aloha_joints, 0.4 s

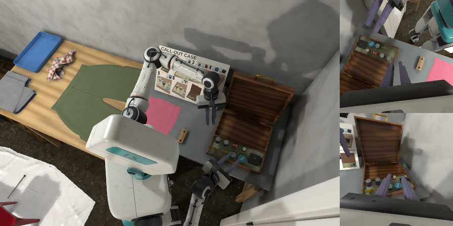R joints 15 13 -45 132 -1 -71 23, 468 30 980, 77 47 -42, 53 -85 0, 38. L joints 107 66 -100 112 114 -80 -51, 403 226 1016, -4 -34 -94, -99 10 0, 17. Torso joints 375. Base. Camera 193 -239 2114, 1 46 -89, 98 -19 -8
[1.874, 1.148, -1.742, 1.955, 1.998, -1.398, -0.892, 0.14, 0.263, 0.225, -0.780, 2.299, -0.023, -1.238, 0.394, 0.30, 0.375, 0.000, 0.000, 0.000]

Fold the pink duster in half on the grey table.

[1.875, 1.153, -1.742, 1.960, 1.996, -1.397, -0.883, 0.14, 0.263, 0.225, -0.781, 2.299, -0.023, -1.238, 0.394, 0.30, 0.375, 0.000, 0.000, 0.204]
